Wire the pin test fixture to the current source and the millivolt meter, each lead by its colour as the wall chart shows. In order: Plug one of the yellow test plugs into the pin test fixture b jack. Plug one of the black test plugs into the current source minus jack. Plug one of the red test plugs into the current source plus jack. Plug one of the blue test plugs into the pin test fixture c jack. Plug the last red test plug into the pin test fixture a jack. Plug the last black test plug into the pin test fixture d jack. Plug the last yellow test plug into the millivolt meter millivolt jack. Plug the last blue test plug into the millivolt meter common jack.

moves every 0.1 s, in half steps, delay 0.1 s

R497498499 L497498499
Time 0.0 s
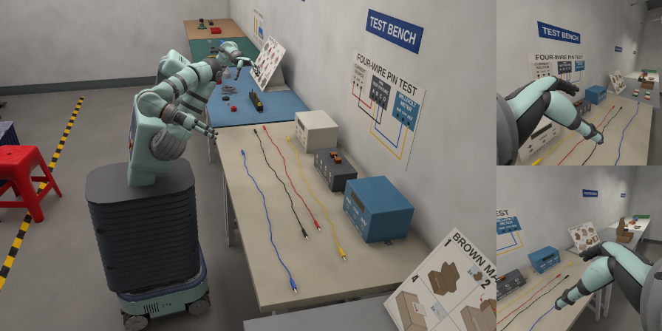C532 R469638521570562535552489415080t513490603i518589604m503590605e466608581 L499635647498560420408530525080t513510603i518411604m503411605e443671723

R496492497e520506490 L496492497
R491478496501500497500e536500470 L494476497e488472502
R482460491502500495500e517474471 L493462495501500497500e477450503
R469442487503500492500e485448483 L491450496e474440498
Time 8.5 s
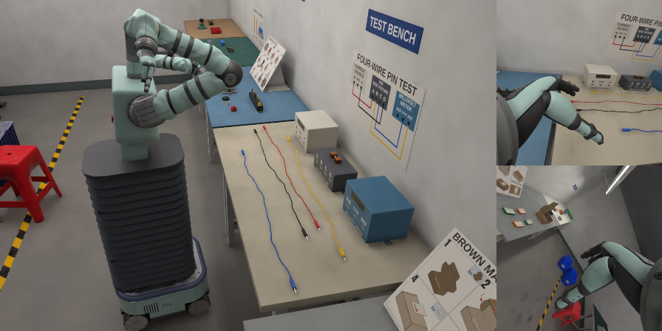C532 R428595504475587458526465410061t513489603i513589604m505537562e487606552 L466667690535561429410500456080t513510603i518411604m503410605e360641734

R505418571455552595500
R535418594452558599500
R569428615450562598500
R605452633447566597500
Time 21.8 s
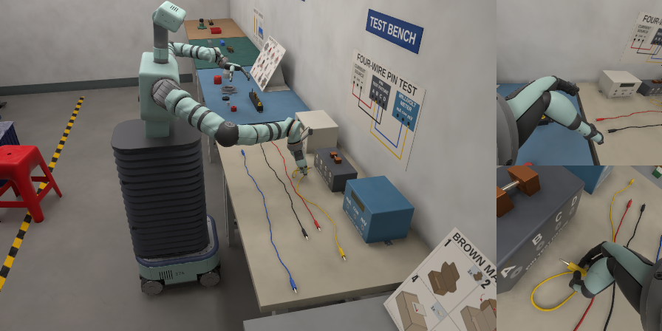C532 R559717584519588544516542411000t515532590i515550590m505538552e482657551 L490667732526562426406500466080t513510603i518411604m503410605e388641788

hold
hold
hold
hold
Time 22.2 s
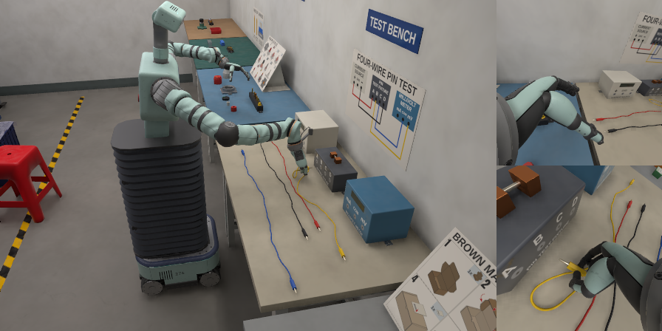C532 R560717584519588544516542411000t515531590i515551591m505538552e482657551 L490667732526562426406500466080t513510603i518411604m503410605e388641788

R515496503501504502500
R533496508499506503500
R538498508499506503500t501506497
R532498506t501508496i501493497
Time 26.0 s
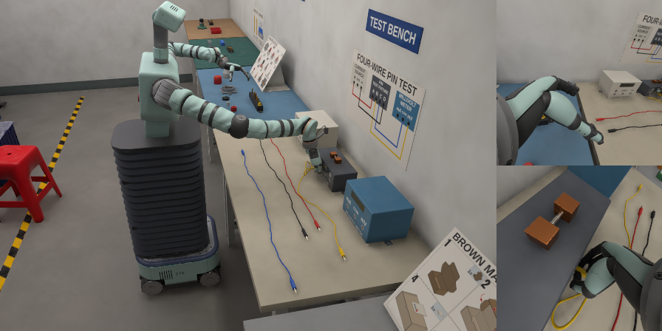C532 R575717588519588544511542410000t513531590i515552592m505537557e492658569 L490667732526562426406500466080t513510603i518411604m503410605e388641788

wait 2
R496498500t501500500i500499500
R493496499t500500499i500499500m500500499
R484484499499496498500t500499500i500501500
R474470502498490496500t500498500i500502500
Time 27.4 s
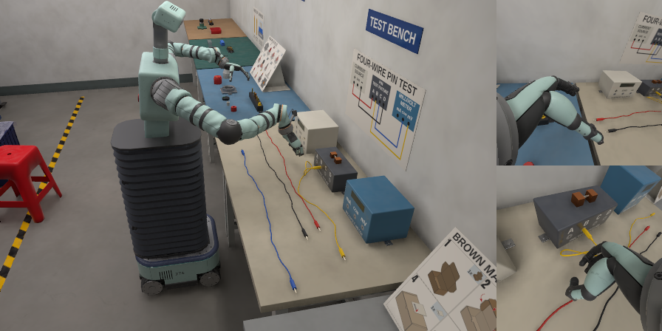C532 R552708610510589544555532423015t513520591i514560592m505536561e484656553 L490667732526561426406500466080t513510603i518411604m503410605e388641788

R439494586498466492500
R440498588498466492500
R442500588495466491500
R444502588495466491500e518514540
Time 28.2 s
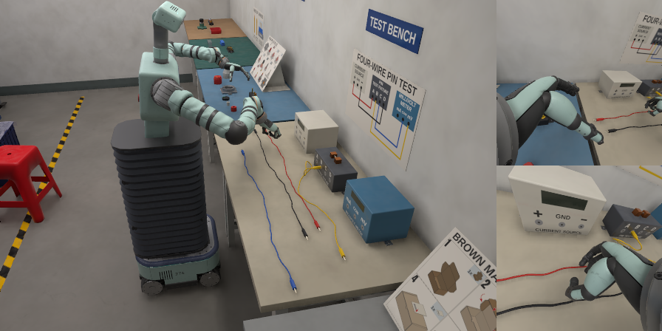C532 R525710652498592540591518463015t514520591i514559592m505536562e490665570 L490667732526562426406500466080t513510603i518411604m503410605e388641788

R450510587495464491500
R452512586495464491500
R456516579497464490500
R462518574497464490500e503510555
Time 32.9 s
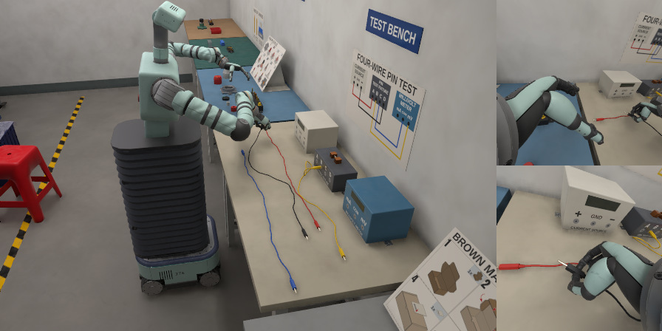C532 R519711669499591542589521458002t515527590i516547591m505538553e492671586 L490667732526561426406500466080t513510603i518411604m503410605e388641788

R521500453503536510500
R522500455505534509500e478532489
R524500456505534509500e447588507
R524504456504534507500t501507497i501494497e429610532
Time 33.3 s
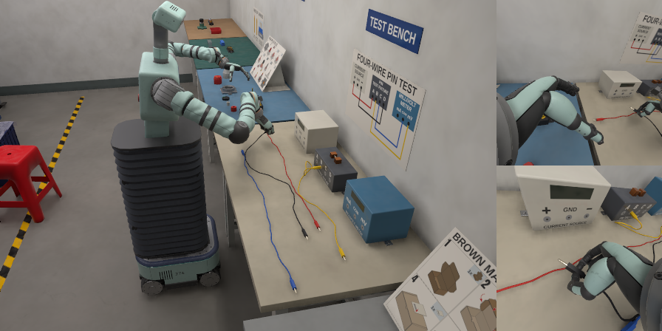C532 R524711659504589545572528437003t515527590i516547591m505538553e489673582 L490667732526561426406500466080t513510603i518411604m503410605e388641788

R526508455504536507500t501509496i501493496e429596546
R528508454504536507500t501510495i501491495e440570554
R530510458504536507500t501511494i501490494e454548555
R533510460502536508500t501512494i502489494e469528554
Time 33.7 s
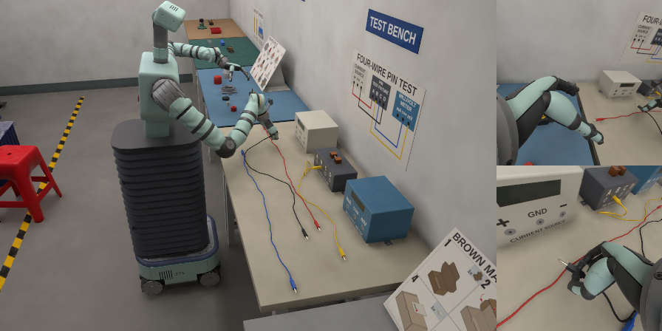C532 R531712649510588546551536422002t515527590i516546591m505538553e475693590 L490667732526561426406500466080t513510603i518411604m503410605e388641788

R535510464502536508500t501513493e484512551
R537510467504534507500t502514493i500488493e495500543
R541510474503528505500e513488525
R543508482502520504500
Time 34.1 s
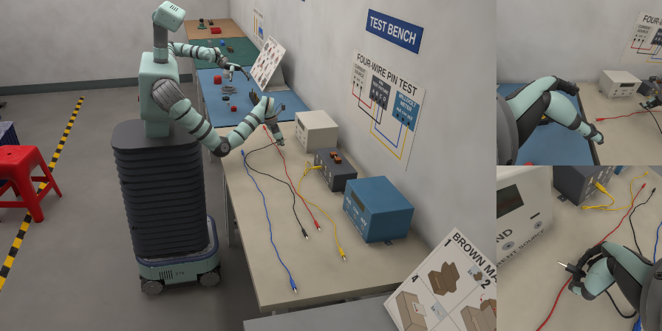C532 R539716641516588546525541412001t514528590i517546591m505538553e471697601 L490667732526561426406500466080t513510603i518411604m503410605e389641788

R539504489501512502500
R531502495
R518500500
Rt503512494i502490494
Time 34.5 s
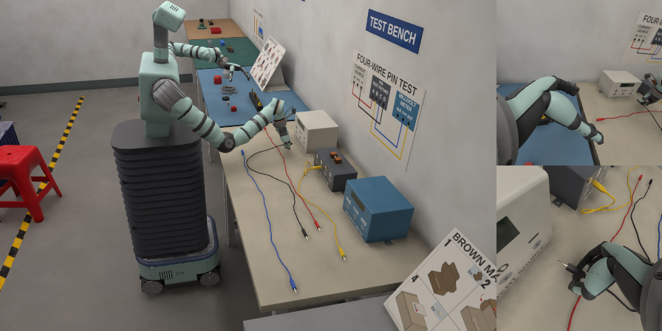C532 R548718638518588545515542411001t514528590i516546591m505538553e476692602 L490667732526562426406500466080t513510603i518411604m503410605e388641788

R499496498t502508497i501493497
Rt502506498i501495498
hold
hold
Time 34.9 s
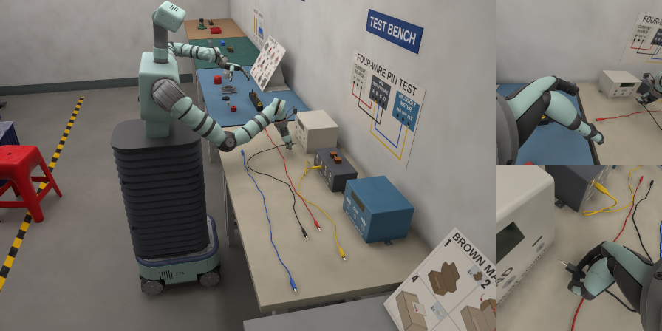C532 R549718639518588545516542411002t515527590i516546592m505538553e477692602 L490667732526561426406500466080t513510603i518411604m503410605e388641788

R514496502500504500500
R531496504500508500500
R534496505500506500500t502508496i501494497
R531496504502504499500t501510495i501492496
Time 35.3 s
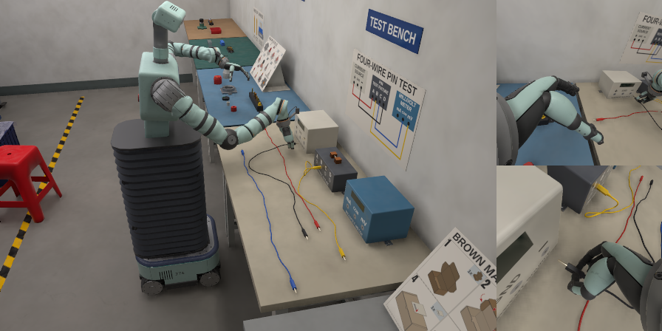C532 R553718639519588544513542410002t515527591i516546592m505538553e480689603 L490667732527561426406500466080t513510603i518411604m503410605e388641788

R524496503t501511495i501491495
R516494501t502512494i502490494
R506494499499500498500t501508497i501494497
Rt502507497
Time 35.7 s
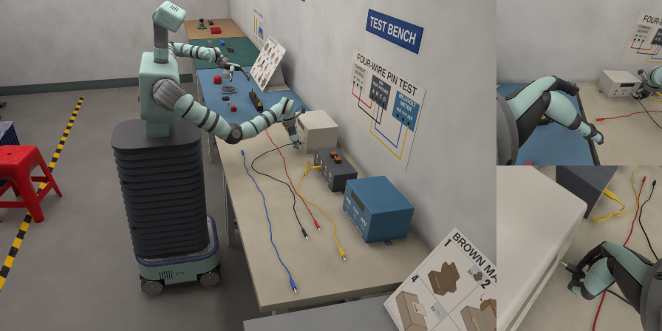C532 R559718640520587544511543410002t515528590i516546592m505538553e484683605 L490667732526561426406500466080t513510603i518411604m503410605e388641788

hold
hold
R509498500t502510495i502491495m500499500
R517496502t502512494i502490494
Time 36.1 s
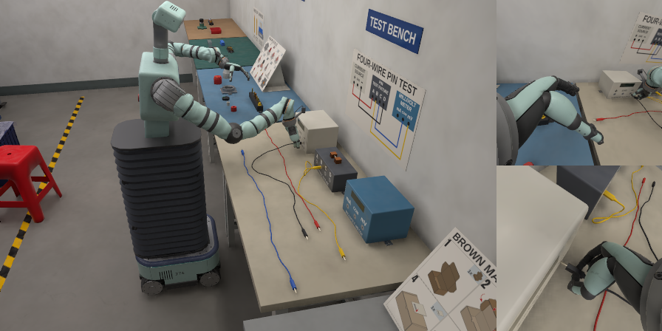C532 R559718640521588544512542410002t515527590i516546592m505538553e484683605 L490667732526561426406500466080t513510603i518411604m503410605e388641788

R520496503t502513493i502488493
R521496505t503515492i502486491
R518494504t504517491i503484489
R513494504t505519490i503482487
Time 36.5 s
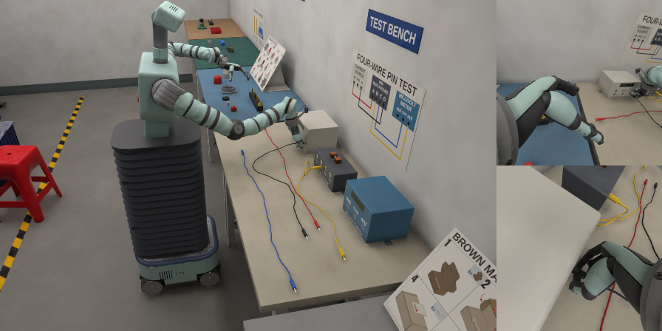C532 R562718641521588543511542410001t513529589i516546592m505537553e487679606 L489667732527561426406500466080t513510603i518411604m503410605e389641788

R512494505t506520487i505480485
R512494505t506522486i506478482
hold
hold
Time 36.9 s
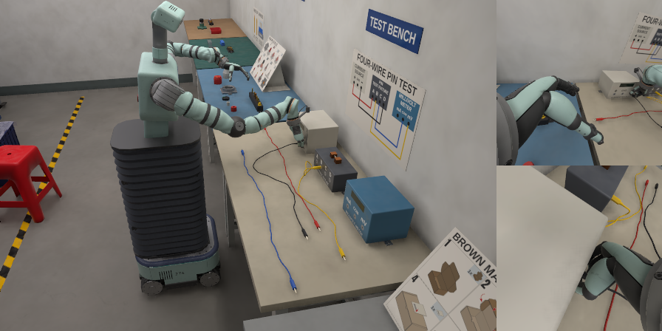C532 R564718642521588544511542410000t511530589i515547592m505537553e488677608 L489667732527561426406500466080t513510603i518411604m503410605e389641788

hold
hold
R502496499t507519488i505479483
R495498496t506515491i504482487m500501499
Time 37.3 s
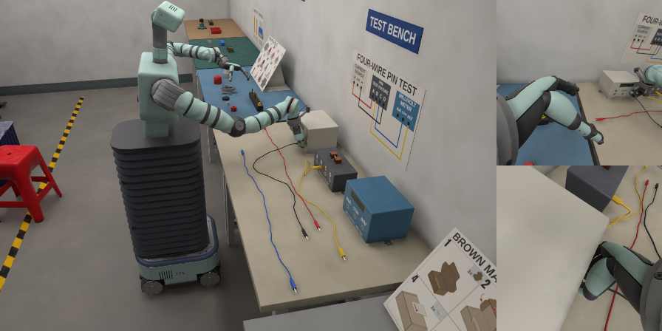C532 R564718642521588544511542410000t511531589i515547592m505537553e488677608 L489667732527561426406500466080t513510603i518411604m503410605e389641788

R495498494t505511494i503486491
R493498495t504507497i502490494
Rt503505498i501493496
Rt502503499i501495497
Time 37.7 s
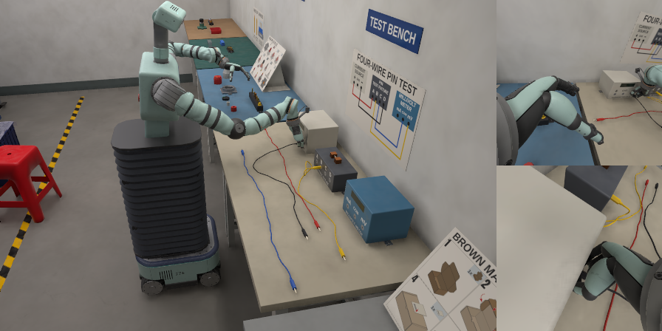C532 R563718641521588544512542410001t513529589i516546592m505538552e487679606 L490667732526561426406500466080t513510603i518411604m503410605e389641788

Rt501501500i500498499m500499501
Rm500499503
hold
R496498497t500501500i500499500m500501500
R494496497t500500499i500500499m500501498
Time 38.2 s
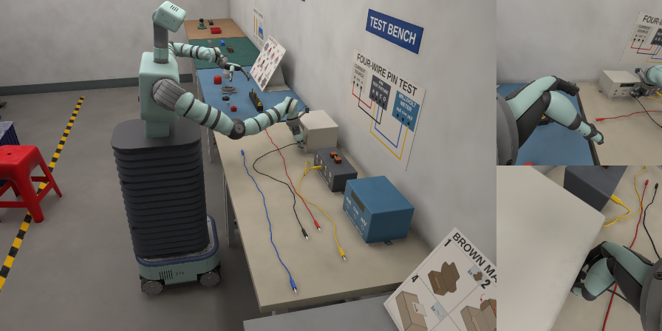C532 R563718641521588544512542410002t513527590i515547592m505537554e487679606 L490667732526561426406500466080t513510603i518411604m503410605e388641788

R491484496499496498500t500499500i500501500e499502489
R487472496499488498500t500498499i500502499
R479468504497478495500t499497500i500502499
R472472515496470493500t499494500i499506498m500499502
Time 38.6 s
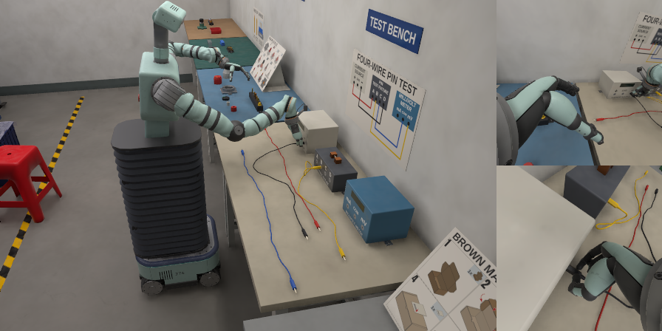C532 R561714641519588544518541411006t513526590i515550593m505538552e486680604 L490667732526561426406500466080t513510603i518411604m503410605e388641788

R467478524495466491500t500492501i499511500m500499505
R466482531495466491500t501495501i499509500
R467488535496466493500m500500505
R467490540496466493500m500500505
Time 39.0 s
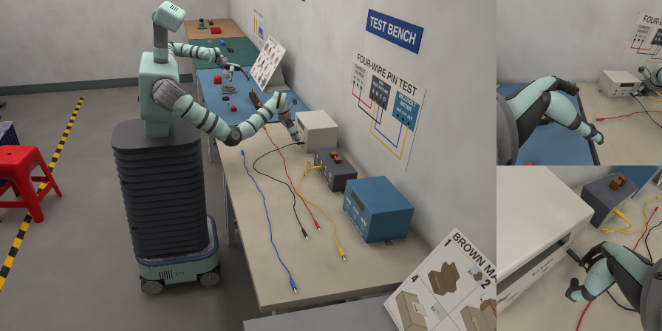C532 R554710648513588545543536417017t513519590i514559592m505537556e483685602 L490667732526561426406500466080t513510603i518411604m503410605e388641788

R466492543495464491500
R465494545497464490500m500499504e496504493
R464496548498466492500e499502494
R462498549496466493500
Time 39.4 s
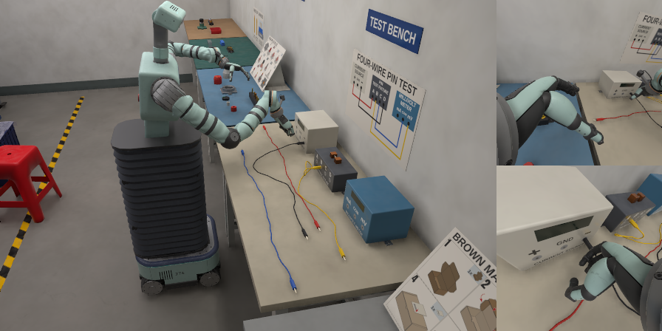C532 R546709658508589545566529431017t514519591i514560592m505537562e481687601 L490667732526561426406500466080t513510603i518411604m503410605e388641788

R462500549496466493500
R463500551496464493500
R465502550495464491500
R465504550497466490500
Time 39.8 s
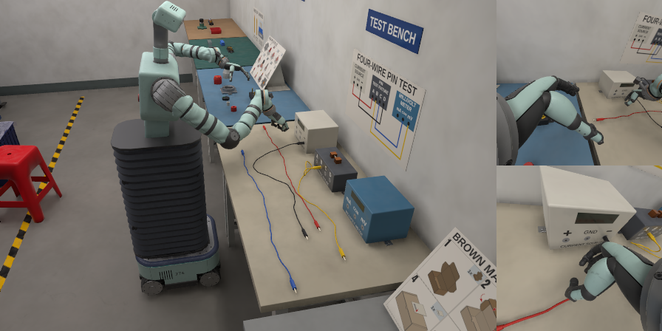C532 R538710670501591542584522450017t514519591i514560592m505536562e480688602 L490667732526561426406500466080t513510603i518411604m503410605e388641788

R464504548498466492500
R466506547496466493500e505492506
R468508548495466491500e508490507
R469510545495464491500e506492508
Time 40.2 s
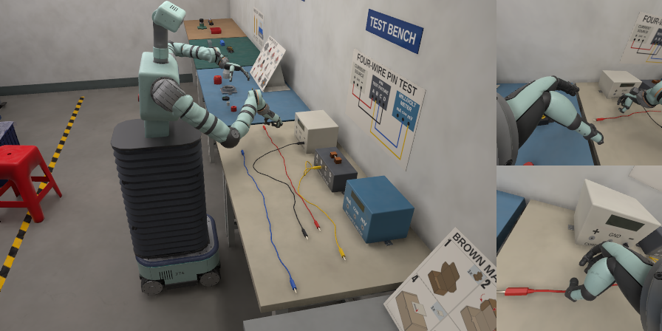C532 R531712681497592538595515473017t514519591i514560592m505536562e480688603 L490667732526561426406500466080t513510603i518411604m503410605e389641788

R470512542496466493500e504494507
R473512539498466492500
R475514535498464492500
R479516529496466493500
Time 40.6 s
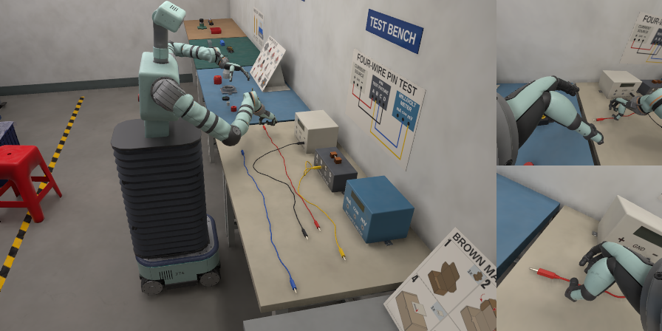C532 R525716691493594534600508500017t514519591i514560592m505536562e481686605 L490667732526561426406500466080t513510603i518411604m503410605e389641788

R485516519496474493500
R492514511499480494500
R496506505501488497500
R497500499
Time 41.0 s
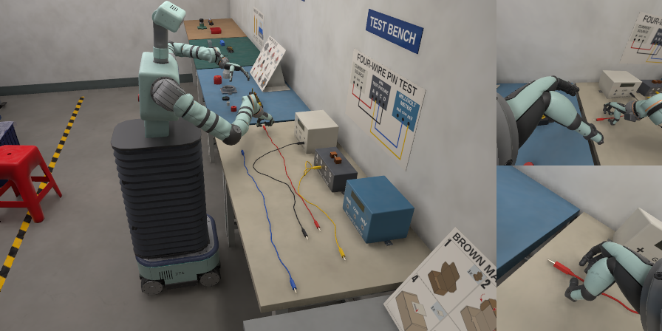C532 R522720695492595530598503518017t514519591i514560592m505536562e482686606 L490667732526561426406500466080t513510603i518411604m503410605e389641788

hold
R499498498500500500500
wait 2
R498504510t500503500i500497500
R500512522t501505500i501495500
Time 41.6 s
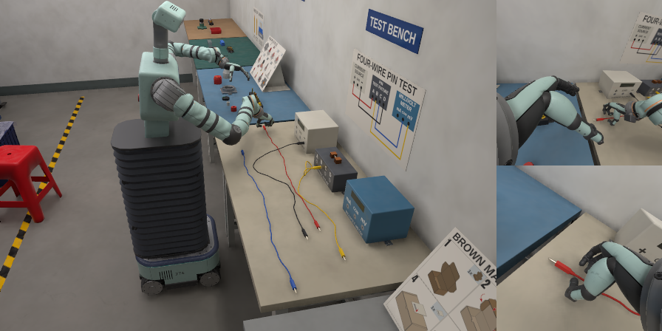C532 R522720695491595530598503519017t514519591i514560592m505536562e482686606 L490667732526561426406500466080t513510603i518411604m503410605e389641788

R501518524i501495500
R500520518i501495500
R498516510t500502500i500495500
R499508503i500495500
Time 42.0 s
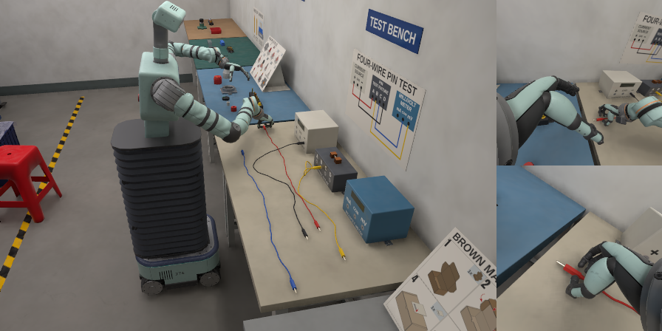C532 R523725700491595530598503519010t514523591i515555592m505536562e481685611 L490667732526561426406500466080t513510603i518411604m503410605e389641788

R498502501t500502500i500495500
Rt500503500i500495500
Rt500504500i500495500
Rt500502500i500499500
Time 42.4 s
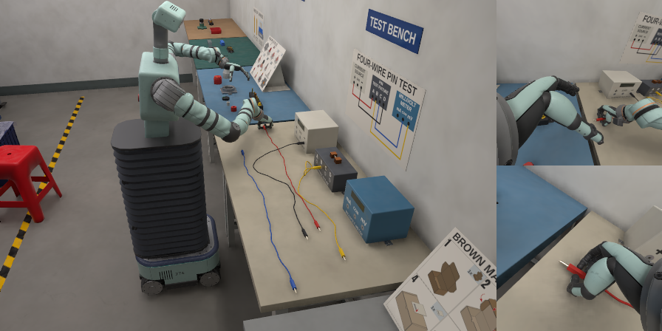C532 R523726701491595530598503519005t514525591i515549592m505536562e481685612 L490667732526561426406500466080t513510603i518411604m503410605e389641788

Rt501504497i501496497m500500499
Rt501509495i502491494m500500497
R498494496t502512493i503487492
R499476494t501508496i502492495m500500497
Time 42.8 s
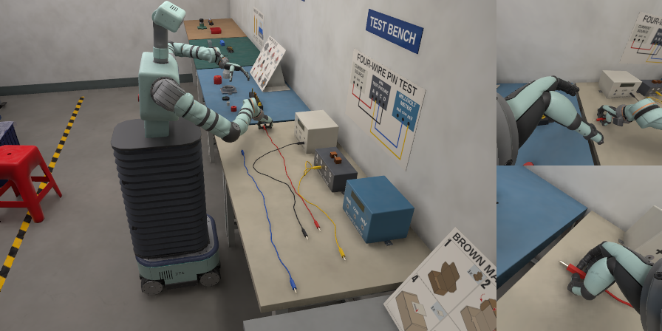C532 R523726701491595530598503519002t515527590i516547591m505536561e481686612 L490667732526561426406500466080t513510603i518411604m503410605e389641788

R498460492500502500500t501503498i501496498m500500497e512488496
R498456488502512504500e508490498
R500458482504524507500m500500497e499498503
R501464479505532509500e494506505
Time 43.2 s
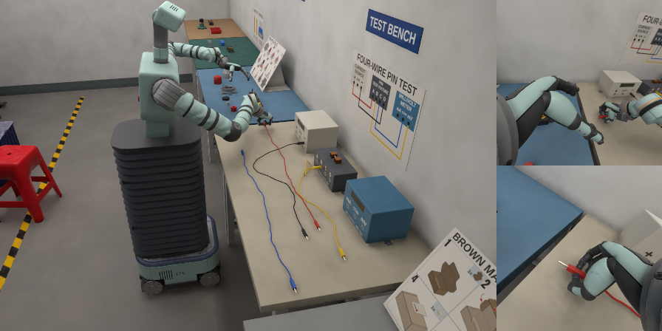C532 R523720700491595531599504515002t515527590i516546590m506536558e482684611 L490667732526561426406500466080t513510603i518411604m503410605e389641788

R499470476505534509500t500505498m500500497e492510506
R500476473505534509500t500507497i500495497e495506503
R500480470505536509500t501508497i501493497m500500498e505494497
R501484468505536509500t501507497i501495497m500501498e516484492
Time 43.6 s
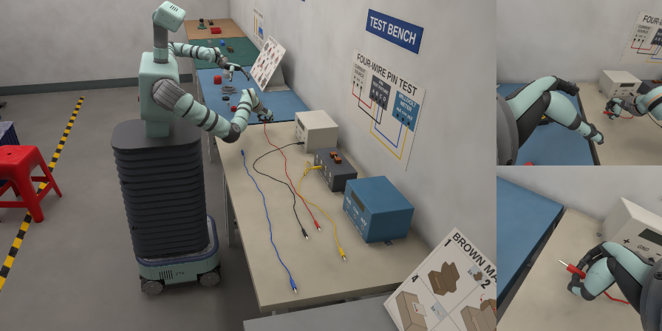C532 R523713695493593536599511490002t515527590i516547590m506536555e481686611 L490667732526561426406500466080t513510603i518411604m503410605e389641788

R501488468504534507500t501504498i501497499e512488492
R502490470503534510500
R504492469503534510500
R504496469505534509500t500507498i500495498
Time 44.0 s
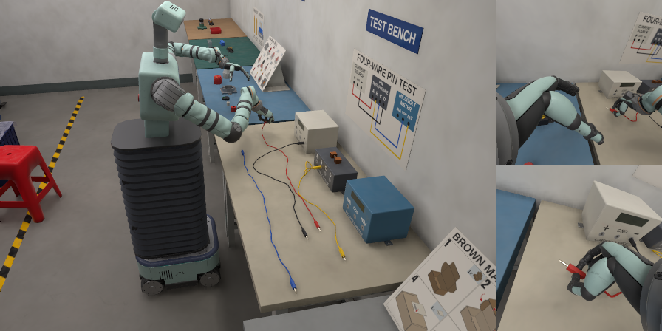C532 R524711689498591541592518464003t515527590i516547591m506537553e482685609 L490667732526561426406500466080t513510603i518411604m503410605e389641788

R504498469505534509500
R506500468505536509500
R508500467505536509500t501507497i501494498
R508502469503534510500
